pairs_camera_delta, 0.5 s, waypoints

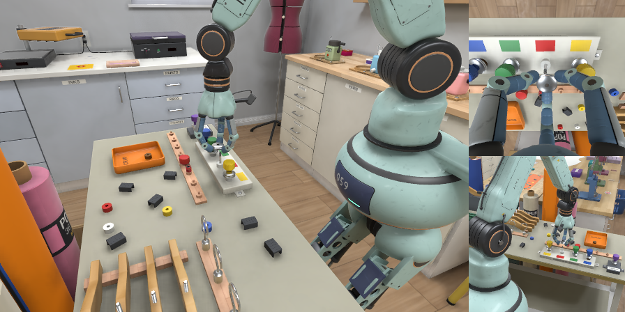R -43 -27 704, -2 87 49, -15 49 -86, 27, tips 0 -22 146, 19 11 146, -18 11 146. Base. Camera 412, 1 -87 -50

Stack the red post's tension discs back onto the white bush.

position x=+5 y=+2 z=+7 rotation rx=+0.3 ry=+0.2 rz=-0.3 grip=-15 thumb thumb_x=+0 thumb_y=+5 thumb_z=-2 index index_x=-6 index_y=-2 index_z=-2 middle middle_x=+5 middle_y=-3 middle_z=-2 | base forward=+0 left=+0 turn_left=+0.0
